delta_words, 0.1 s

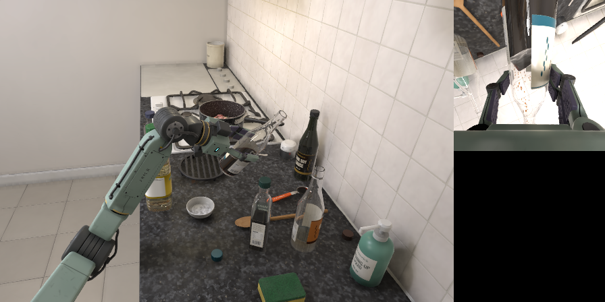R 76 449 764, 81 45 39, -21 -40 89, 66. Base. Camera 1581, 2 52 85, 100 -3 0

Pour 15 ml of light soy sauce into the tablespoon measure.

R left 43 up 8 near 32 tipnear 2 cw 3 tipright 3 close 10 B500500500
